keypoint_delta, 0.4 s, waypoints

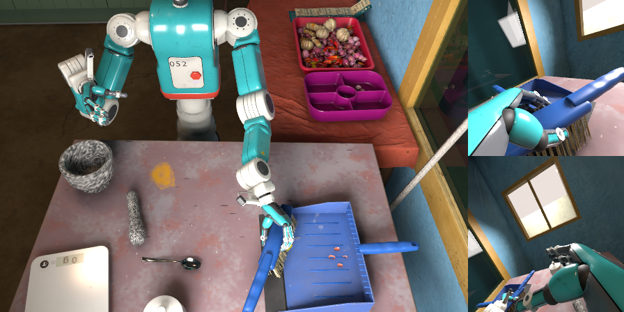R -251 572 630, 94 11 -32, -30 -12 -95, 63, tips 10 -8 81, 14 69 82, 3 70 83, -8 70 80, -19 69 68. L 83 799 428, -14 70 -70, -87 25 43, 31, tips 11 -7 82, 13 -49 83, 2 -48 83, -8 -43 80, -18 -57 72. Camera 860, 0 76 65, 100 1 0

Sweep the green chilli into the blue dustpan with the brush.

R500500500500500500500500500 L533503506522496490491496500t500475494i500514496m500507498r500501500
